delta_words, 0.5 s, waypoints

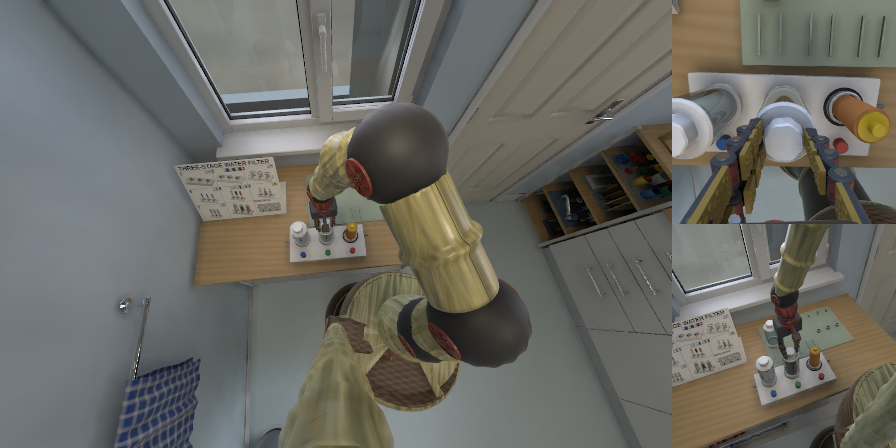R -41 852 326, 0 100 0, 99 0 16, 40. Camera 1065, 0 93 36, 100 0 0

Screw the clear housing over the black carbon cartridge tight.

R down 1 near 1 cw 68 close 39
